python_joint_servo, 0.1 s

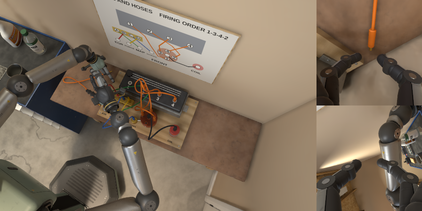R joints 65 44 -50 109 -26 4 -79, 627 12 419, 42 91 1, -32 16 -93, 27, tips 0 -23 145, 23 102 129, 0 21 146, -23 102 129. L joints 96 6 -131 35 -50 37 8, 781 153 65, 20 -17 -96, 60 80 -2, 26, tips 0 23 145, 23 -103 129, 0 -21 147, -23 -102 130. Torso joints 702. Base. Camera 435 -447 1309, 25 16 -96, 54 -84 0
right.servo_j([1.128, 0.775, -0.870, 1.909, -0.456, 0.077, -1.382])
right.gripper.move(0.027)
right.move_thumb(0.000, -0.023, 0.145)
right.move_index(0.023, 0.102, 0.129)
right.move_middle(0.000, 0.021, 0.146)
right.move_ring(-0.023, 0.102, 0.129)
left.servo_j([1.675, 0.098, -2.294, 0.603, -0.872, 0.641, 0.141])
left.gripper.move(0.026)
left.move_thumb(0.000, 0.023, 0.145)
left.move_index(0.023, -0.103, 0.129)
left.move_middle(0.000, -0.021, 0.147)
left.move_ring(-0.023, -0.102, 0.130)
torso.move(0.702)
base.move(0.000, 0.000, 0.000)

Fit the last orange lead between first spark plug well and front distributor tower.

right.servo_j([1.127, 0.775, -0.870, 1.910, -0.456, 0.077, -1.382])
right.move_thumb(0.000, -0.023, 0.144)
right.move_middle(0.000, 0.022, 0.147)
left.servo_j([1.629, 0.077, -2.309, 0.552, -0.842, 0.645, 0.143])
left.move_index(0.023, -0.103, 0.128)
left.move_ring(-0.023, -0.103, 0.129)
